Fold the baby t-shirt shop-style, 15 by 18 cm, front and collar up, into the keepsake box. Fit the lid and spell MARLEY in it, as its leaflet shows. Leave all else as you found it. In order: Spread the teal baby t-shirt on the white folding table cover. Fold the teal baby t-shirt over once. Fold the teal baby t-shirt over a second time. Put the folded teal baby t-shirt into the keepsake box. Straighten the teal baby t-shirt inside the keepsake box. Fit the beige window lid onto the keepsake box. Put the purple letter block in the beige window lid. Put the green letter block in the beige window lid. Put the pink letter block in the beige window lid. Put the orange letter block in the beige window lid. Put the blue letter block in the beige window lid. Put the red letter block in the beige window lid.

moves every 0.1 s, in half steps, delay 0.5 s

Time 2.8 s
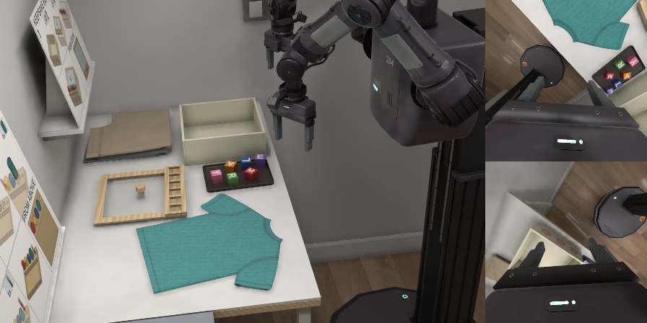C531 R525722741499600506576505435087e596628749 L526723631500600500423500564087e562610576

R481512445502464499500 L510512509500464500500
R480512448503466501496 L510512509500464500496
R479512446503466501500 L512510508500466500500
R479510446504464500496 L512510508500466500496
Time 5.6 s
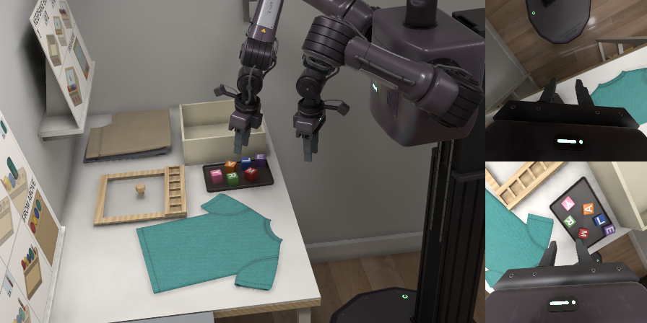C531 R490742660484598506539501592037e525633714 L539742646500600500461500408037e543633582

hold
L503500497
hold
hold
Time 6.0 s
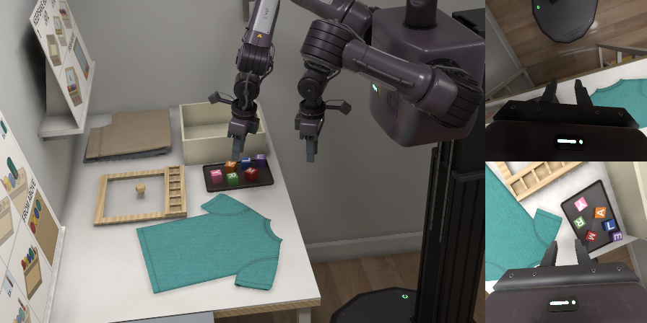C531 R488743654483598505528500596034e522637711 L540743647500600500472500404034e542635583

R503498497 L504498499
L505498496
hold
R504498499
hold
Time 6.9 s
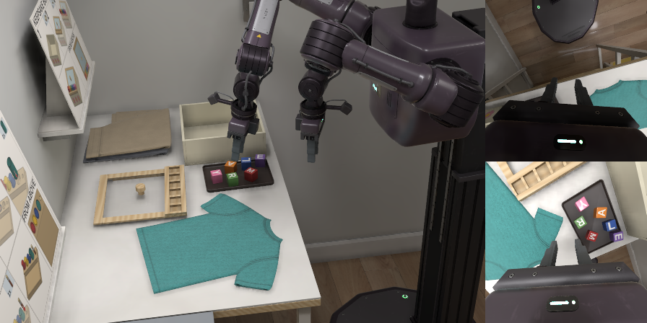C531 R488743654483598505527500596034e521638711 L540743647500600500473500404034e542635582

R495490508498502501500
R492488514496504500500
R492484518494504500500
R491480521494506500500e518490523
R490478523494506500500e520486524
R489476526491506499500e523490532
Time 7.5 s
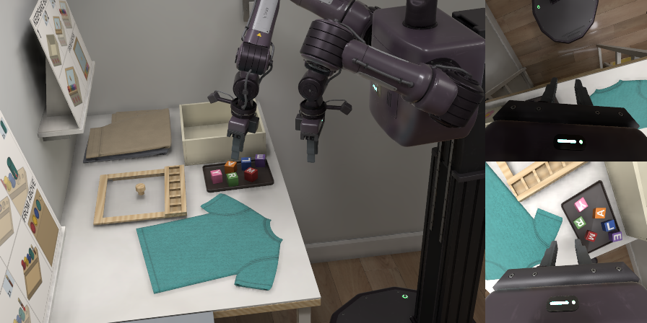C531 R488742655483598505528500596034e522638712 L540743647500600500473500404034e542635582

R489474528489508500500e526492539
R490472530487508499500e531494542
R492468529483506500500e537496546
R493466526480506499500e538502550
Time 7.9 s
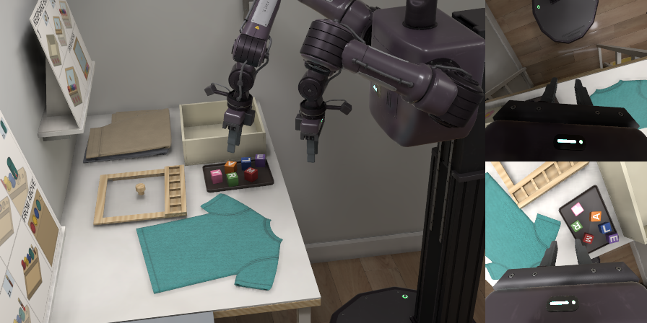C531 R485739659484599501531504595034e525636717 L540743647500600500473500404034e542635582

R494464524478506500500e540506549 L502498499
R497464520477506500500e545510549
R499464515472504500500e548518552
R502460510468502501500e550526552
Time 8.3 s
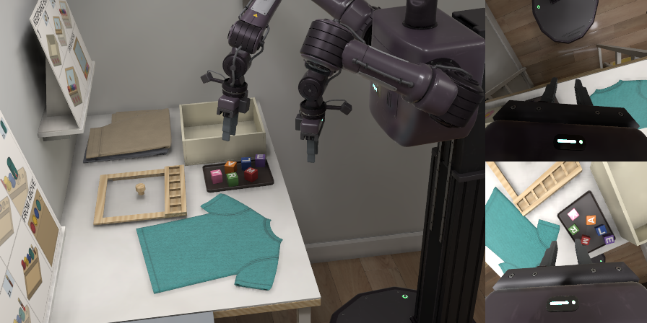C531 R482733666484598492536513592034e531634726 L540743647500600500473500404034e542635582

R504460505467502502500e552532551
R507466502465500505500e550540547
R508484505468498506500e547548544
R508512514474500506500e540550536
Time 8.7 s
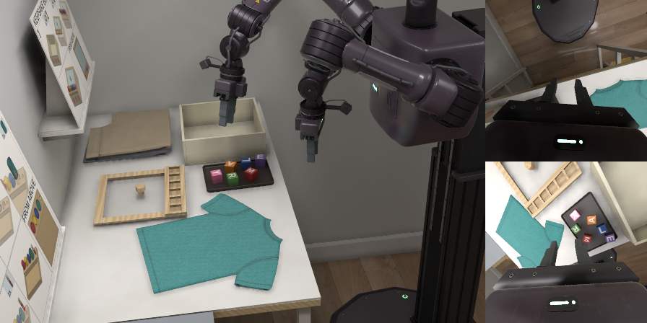C531 R481726671483596476540529587034e542635737 L540743647500600500473500404034e542635582

R507542523484504504500e529544525
R509560529494508502500e519538516
R515566528498510501500e518534512
R517558521496510500500e520540514
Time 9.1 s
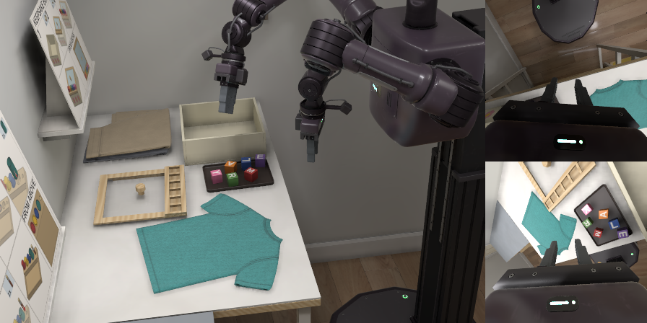C531 R482719672481586452539551576034e554643749 L540743647500600500473500404034e542635582

R517540511492512497500e520544514
R515524499489512494500e514546508
R513514484487510490500e505548509
R515510473487508488500
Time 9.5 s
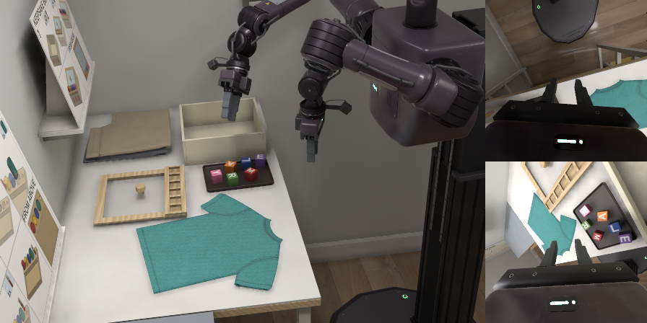C531 R483729678477580444541560569034e561653756 L540743647500600500473500404034e542635582

R516508464487506488500e496554500 Le499504503
R514506454487502490500e487556494
R514502441487498490500e479554489
R519504437487496490500e471546486
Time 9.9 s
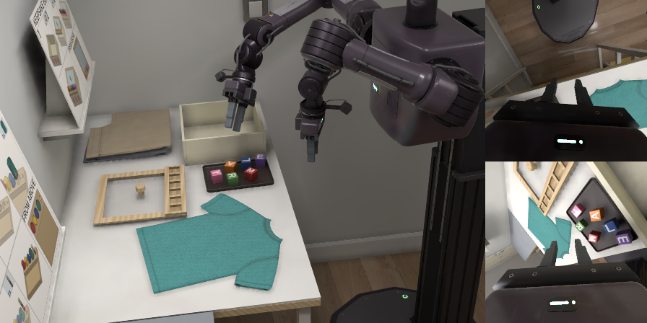C531 R485737679475576441548563561034e565662758 L540743647500600500473500404034e542635582

R519500433490494491500e468542483
R522496429492490490500e462540478
R523494427495488491500e456532474
R525494426497486493500e451520472
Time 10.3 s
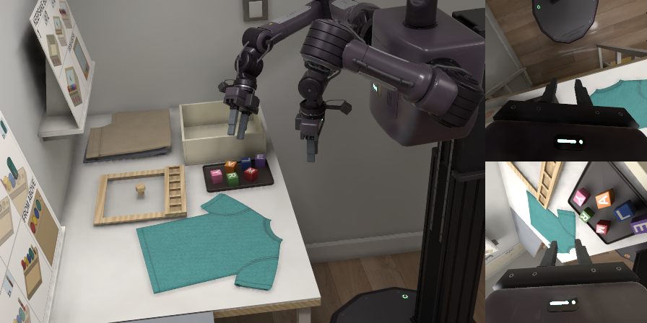C531 R488739670479572434556564553034e564672758 L540743647500600500473500404034e542636582

R528492429500484494500e447514469
R528490433502484495500e447506467
R530492439506482498500e446498465
R530494445508482499500e448492464
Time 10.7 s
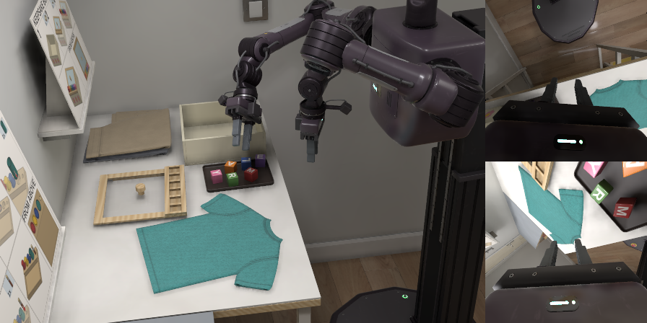C531 R492739655489568428557564552034e558682754 L540743647500600500473500404034e542636582

R529496452511482500500e447484463
R525496460513482501500e449476462
R525498469516484502500e453472462
R521500477519484504500e455462462
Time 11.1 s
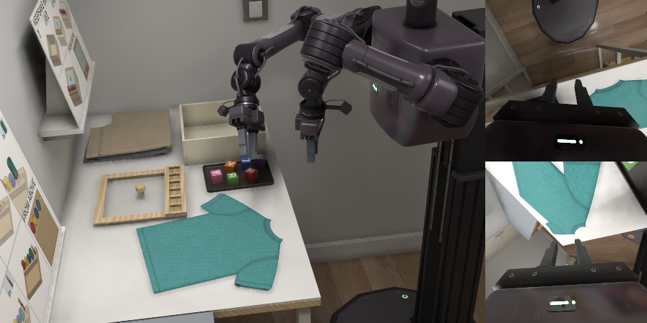C531 R497738640501569428554561559034e547684748 L540743647500600500473500404034e542636582

R517502487519486505500e460458464
R509502495523488508500e464456462
R505504502523490510500e467452465
R501502508523490510500e473452468
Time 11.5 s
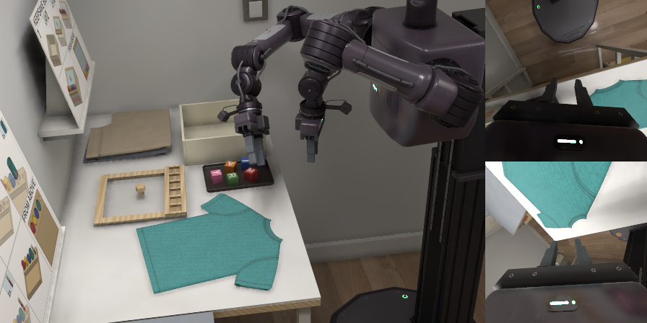C531 R503737631510575435545555571034e536681740 L540743647500600500473500404034e542636582

R496500517523492510500e480448469
R491500521523494510500e483446468
R486500525524496512500e487444466
R484496530524498512500e492450473
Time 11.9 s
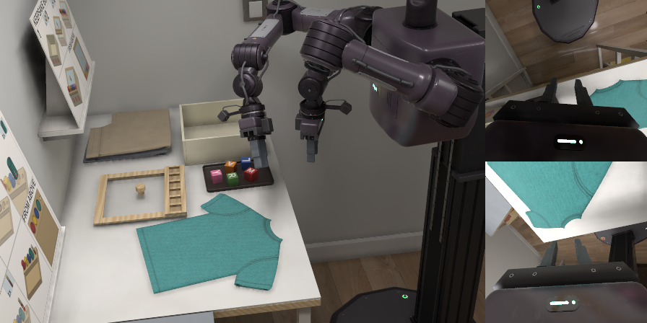C531 R505738628512585449534545583034e527672733 L540743647500600500473500404034e542636582

R481492533524500512500e495452476
R479492534522500513500e498450473
R477490535520500512500e501454476
R476486533520502512500e503458480
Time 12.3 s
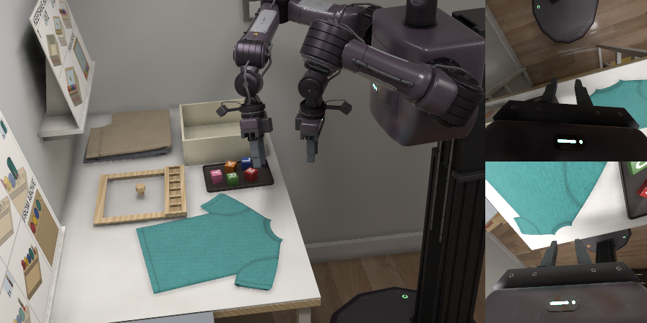C531 R503739632508593465527532591034e522661726 L540743647500600500473500404034e542635582

R476486533518502512500e503462480
R478486532517502511500e504466483
R481484529514504509500e506468483
R484484525512504508500e507472484
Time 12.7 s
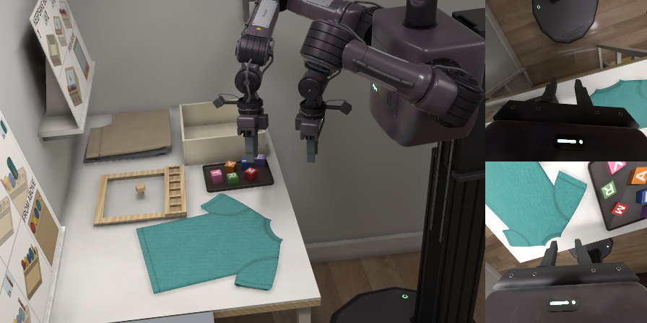C531 R498738640499598482524518595034e522649721 L540743647500600500473500404034e542636582

R485484523512502508500e506476487
R486486520509502507500e505480490
R489490517507502506500e503486492
R494492513506502504500e502490493
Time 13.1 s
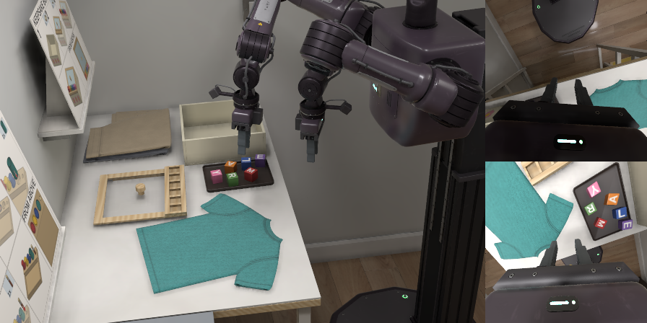C531 R493735648490599495525508597034e523641717 L540743647500600500473500404034e542635582

R498494507e500494489
R499494503503502501500e500496494
hold
hold
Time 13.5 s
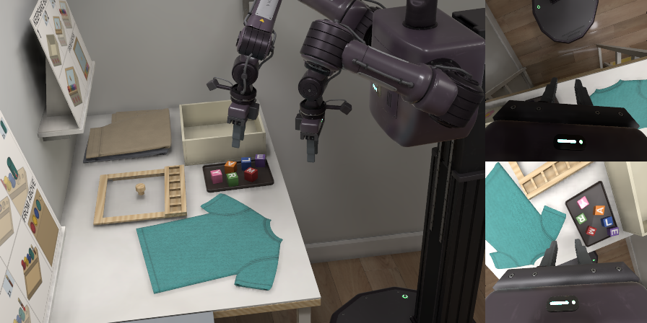C531 R489732653485599502526502596034e525635715 L540743647500600500473500404034e542636582

R504500499
hold
hold
hold
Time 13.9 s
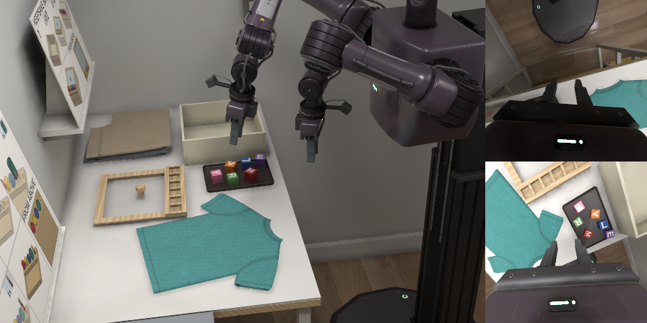C531 R488731654483599505528500596034e525633714 L540743647500600500473500404034e542636582

B503496505
B508489514
B516480526
B523471537
B530464546
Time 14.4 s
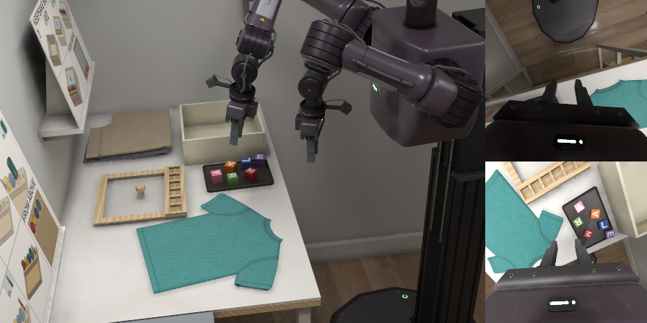C531 R488731654483598505528500596034e525633714 L540743647500600500473500404034e542636582

B535458554
B539454560
B541452564
B542451566
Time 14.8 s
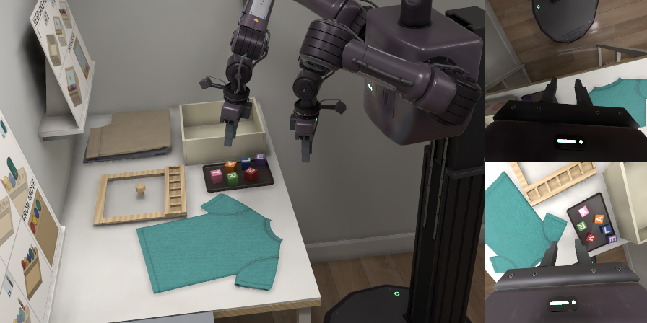C531 R482730652483598504522500598034e518633714 L534743647499600500478500402034e540636583

B542451566
B540453563
B537456558
B532461551
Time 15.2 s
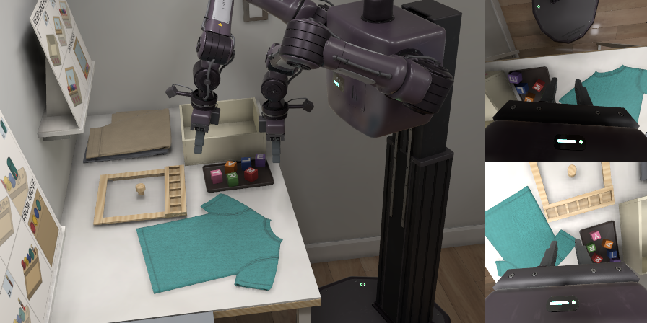C531 R460731644483599501505500600034e488633711 L512743648500600500495500400034e530636585

B527467543
B521475534
B513483523
L506498500 B506492511
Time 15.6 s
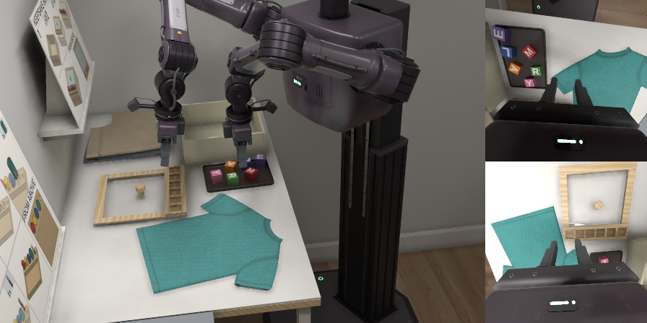C531 R438731629483599498486500599034e452633700 L489743644500600500515500401034e519636586

hold
hold
hold
hold
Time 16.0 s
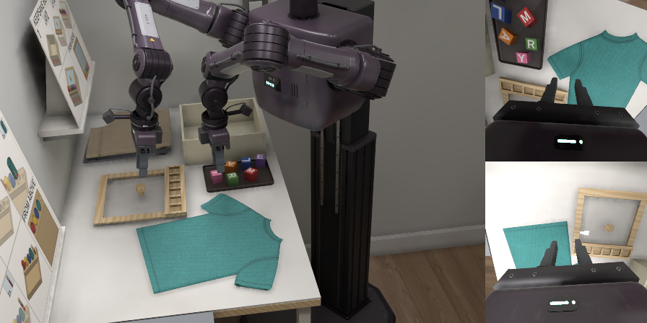C531 R426731618484599496474500596034e429633689 L475743639500600500527500404034e511635584

hold
hold
hold
hold
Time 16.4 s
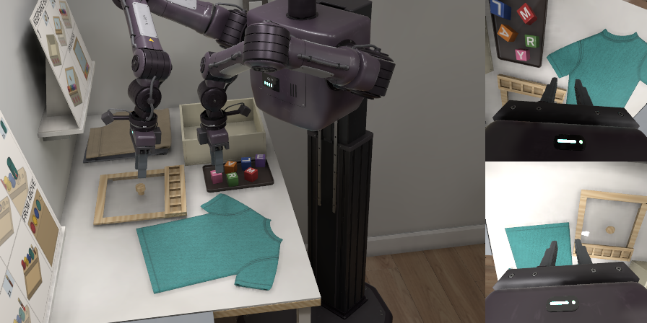C531 R427730617483598495473500596034e426633687 L475743638499600500528500404034e510635584

R504504499500500500500 L503504503
R502514499501500497500 L502510506
R501522497 L501514508
R503528497501500497500 L500518511
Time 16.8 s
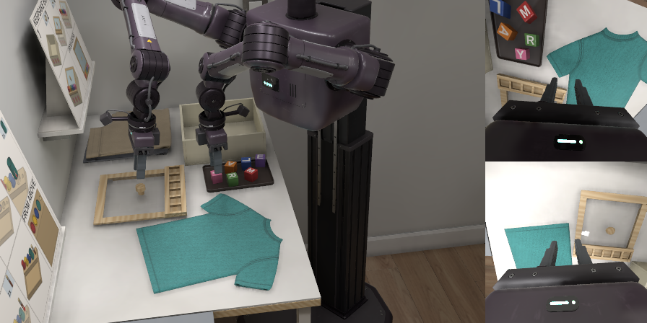C531 R426731617484599495473500596034e426633687 L474743638500600500528500404034e510636585

R503532497500500496500 L501522513
R502536495502500493497 L501526515500500500497
R502540495502498495500 L501528515
R505542496502498495500 L501530515
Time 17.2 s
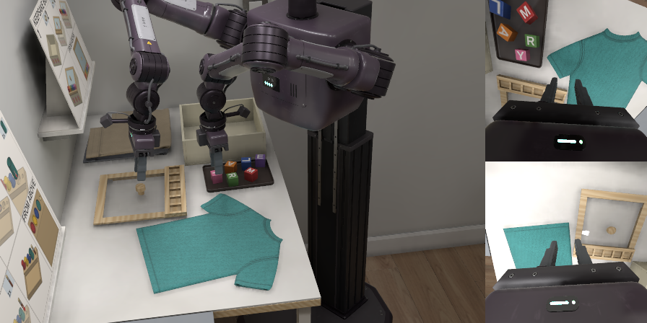C531 R426733617485599496473500596034e426634687 L474745639500600500528500404034e509636585

R503542497502500493500 L502530512
R503542497500500494500 L502530510e487530505
R504542499500500496500 L500530511e487546494
R504542499502500495500 L502530510e488548496
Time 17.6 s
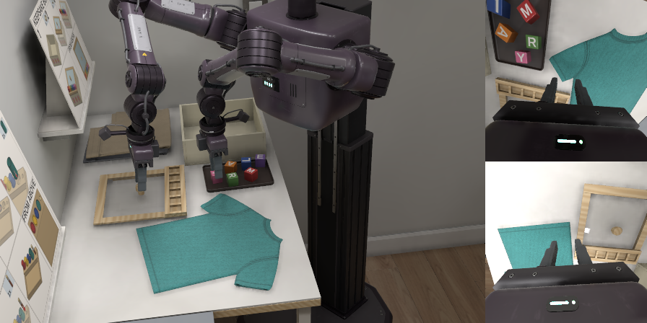C531 R426741616489599497473500596034e425638684 L474750642500600500528500404034e507640588

R503542497502500493500e491542488 L504530509e490538497
R504540499502500493500e487550494 L502530506e493538498
R504542500e493542492 L502530506e493546494
R504542500500500496500 L502530506e495550493
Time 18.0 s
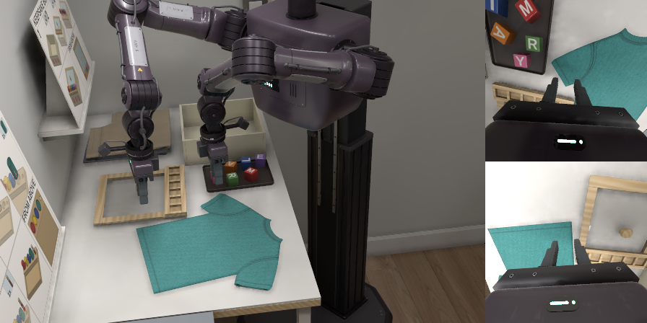C531 R426751615493600498472500596031e423643681 L473757644500600500528500404031e504645590

R504540500 L501530504e497548493
R502538499 L501530502e498546490
R502534499 L503526501e500542494
R502528499e500512494 L503522501e502532495
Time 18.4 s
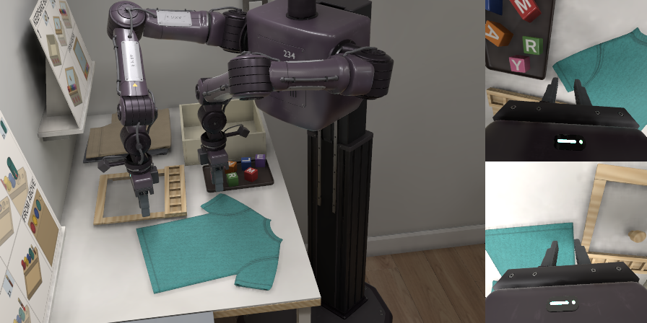C531 R426760615498600500472500596031e421652679 L473764646500600500528500404031e501654590

R503522501e501516491 L503516501e503526497
R503514501 L503510501e504518494
R503508501 L503506501e504514494
Le500506500
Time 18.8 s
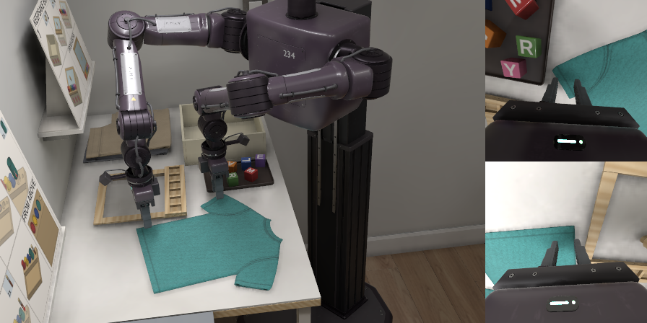C531 R426770615500600500472500596031e421657676 L473771647500600500528500404031e501665589

hold
hold
hold
hold
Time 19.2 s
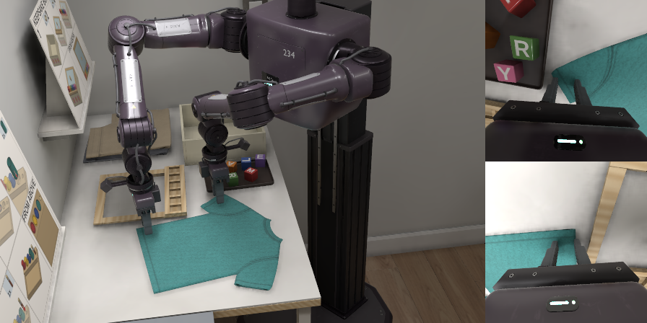C531 R426774615500600500472500596031e421660675 L473774647500600500528500404031e501671588

R504500499 L502502499
R504502499 L502504499e505518492
R502504499 L503504501e505522492
R502504499 L504504499e504518494
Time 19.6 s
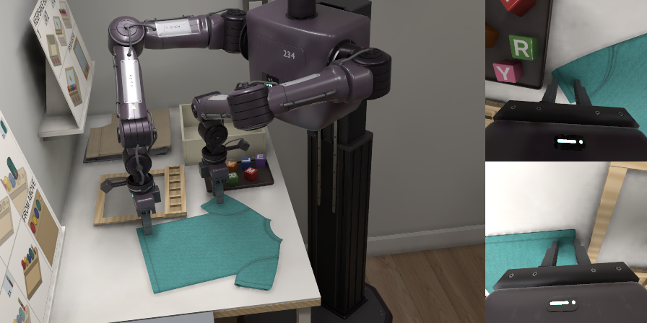C531 R426774615500600500472500596031e421661675 L473774647500600500528500404031e501672588

R503504501 L504504499500500500497
R502502499500500500497 L504504499
hold
R503502501 L504504499500500500509
R503502501501500502496
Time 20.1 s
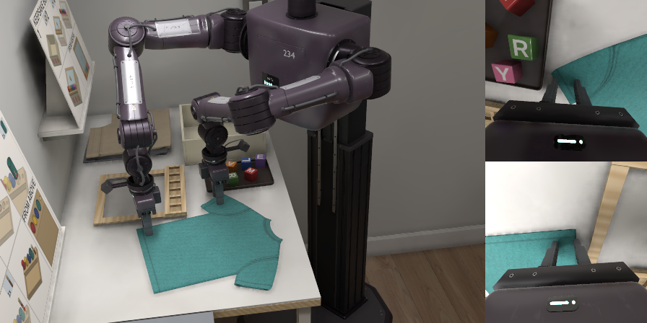C531 R426775615500600500472500596031e421661675 L473775647500600500528500404031e501675587

R503502501501500502509
hold
hold
hold
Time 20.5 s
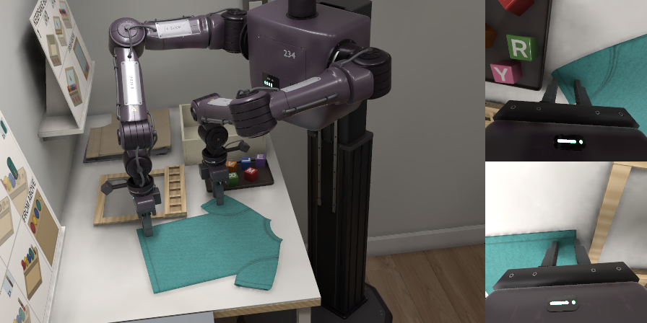C531 R426776614500600500472500596031e421661674 L473776647500600500528500404031e502676587

hold
hold
hold
hold
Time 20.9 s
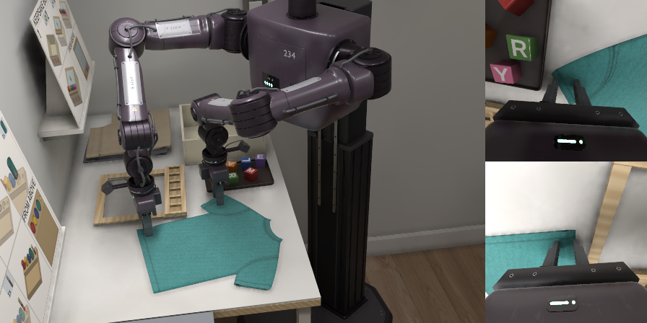C531 R427776614499600500472500596027e421661674 L473776647500600500528500404030e502676587

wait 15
R503502501502500499496 L502504499500500500496
hold
hold
R503502501500500500500
hold
R501502502
R501502502500500500497 L504504500500500500496
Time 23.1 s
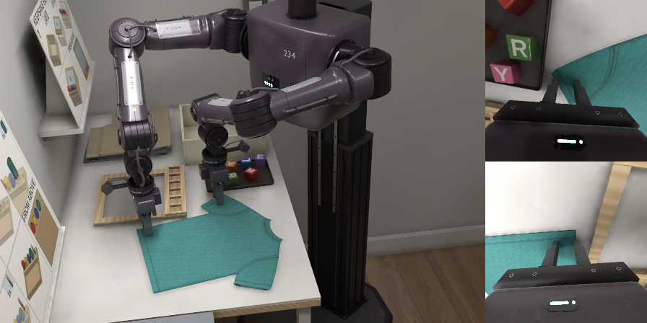C531 R427776614500600500472500596030e421661674 L473776647500600500528500404030e502676586

R503502501500500500497 L504504499
R502502499501500502495 L505504496500500500496
R504502499
R503502497502500499497 L505504496498500501496
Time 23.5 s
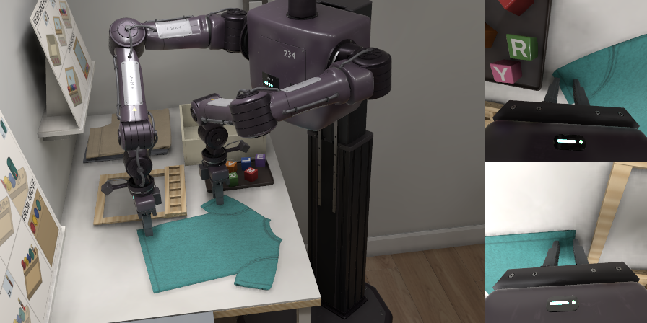C531 R427776614500600500472500596026e421662674 L473776647500600500528500404026e502676586

R503502497 L504504494
R503502497500500500496 L504504494500500500496
L506504493
R504502499501500502497 L504504494500500500497
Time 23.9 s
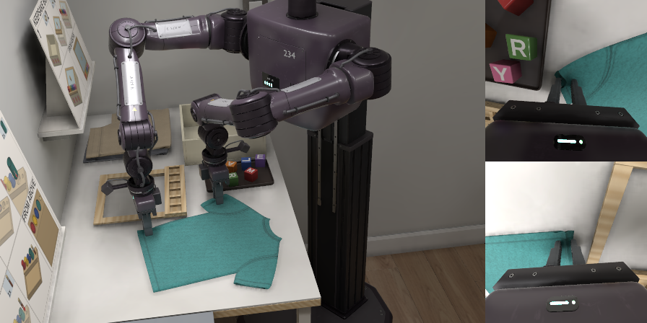C531 R427776614500600499471500596018e421662674 L473776647500600501528501404019e502676586

R505502496 L504504494
R505502496500500500497 L504504494498500501497
R503502497 L504504494
R503502497 L504504494
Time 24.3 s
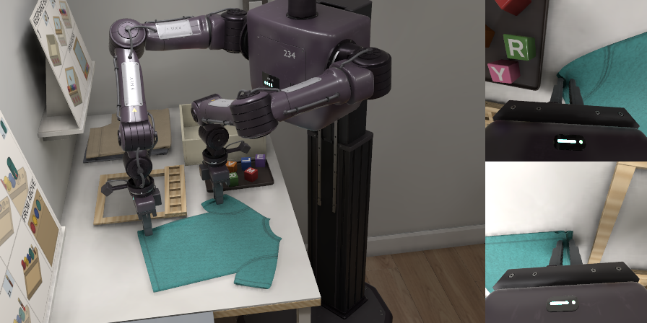C531 R427776613500600500471500596011e421662673 L473776646499600501528501404012e502676585

R505502496 L504504494499498498500
R505502496 L504504494
R504502499500500500490 L505504496500500500490
hold
